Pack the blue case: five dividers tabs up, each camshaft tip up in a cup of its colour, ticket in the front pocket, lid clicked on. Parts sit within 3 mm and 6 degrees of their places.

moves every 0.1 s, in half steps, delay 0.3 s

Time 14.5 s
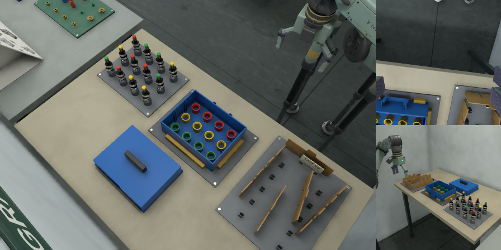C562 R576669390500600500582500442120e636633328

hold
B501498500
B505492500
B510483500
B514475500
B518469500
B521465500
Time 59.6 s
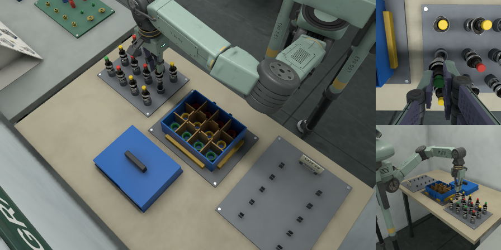C562 R474685400500600500427500568011e543639344

R561496405
R561500407
R561502405
R561500403
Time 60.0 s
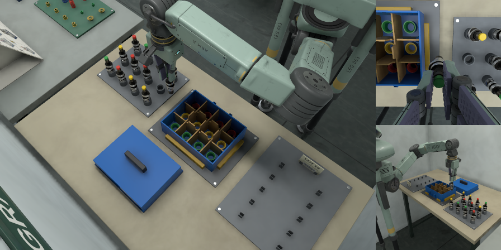C562 R485677381500600500426500568011e558637337

R561500405
R561500407
R561502405e584502494
R558506409e581498500
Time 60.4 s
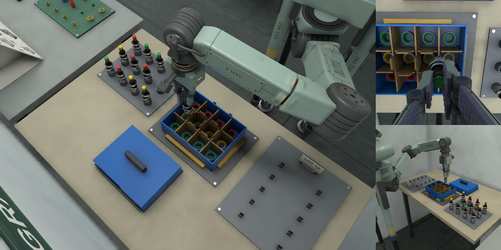C562 R496677363500600500426500568011e576641329

R547514425e563508499
R533520447
R517516472
hold
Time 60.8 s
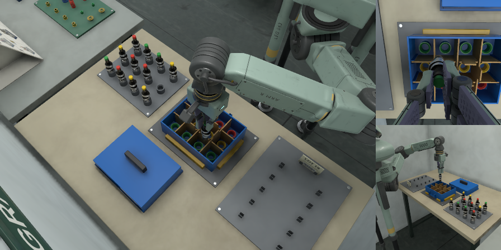C562 R511678342500600500427500568011e594643327

hold
R498498502
hold
hold
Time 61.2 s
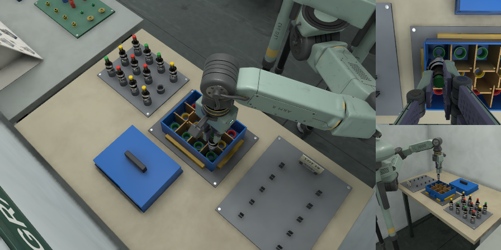C562 R514680336500600500427500568011e600645326

R500528500
R500554500
R500566500502500500500
R500560500
R502552500
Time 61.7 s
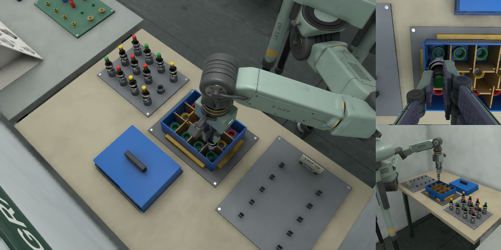C562 R513681336500600499427500568011e600646326

R500540500
R500526500
R500516500
hold
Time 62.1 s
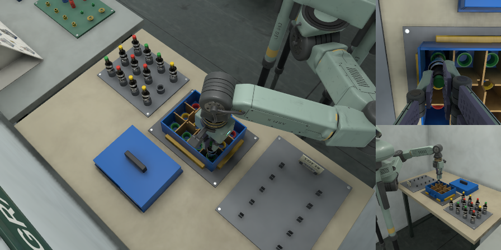C562 R514695336500600500427500568011e601652324

hold
R500502500500500500511
hold
hold
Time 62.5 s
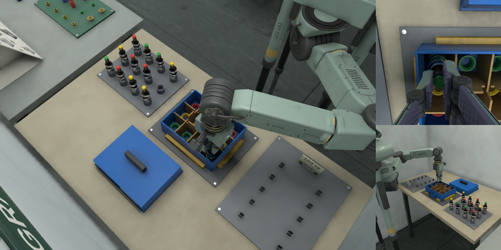C562 R513699336500600500427500568011e602654324

hold
R500494500
R500474500
R497450504500500500509
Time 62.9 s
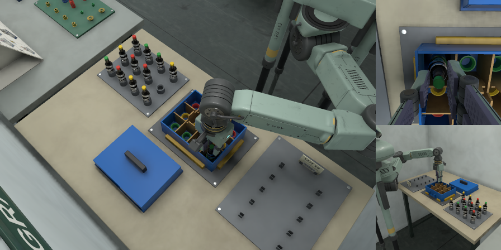C562 R513700336500600500427500568022e602654324

R480438521
R461442540
R439466561
R424492574e412480507
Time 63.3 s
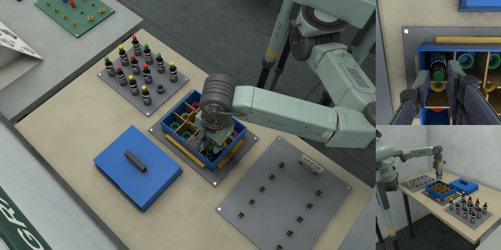C562 R513694337500600500426500568022e601652325

R419506582e403488510
R419508583e402490516
R419508583e403490522
R419508582e404490528
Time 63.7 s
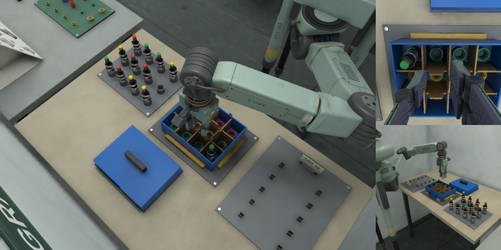C562 R502687348500600500427500568031e587645326

R421508580e405494532
R421510582
R419514582
R422516578
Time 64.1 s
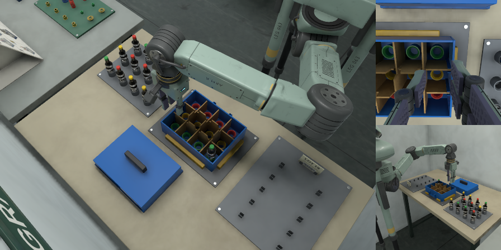C562 R487688364500600500427500568031e566643331

R436516564
R451512548
R474506524
hold
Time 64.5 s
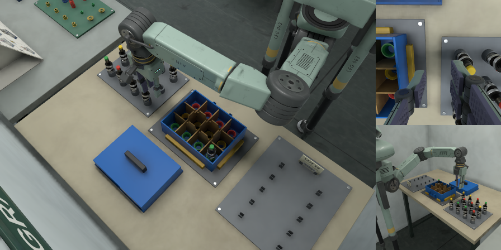C562 R468691383501600500427500568031e547642340

R500500500
hold
R500504500500500500495
R500516498
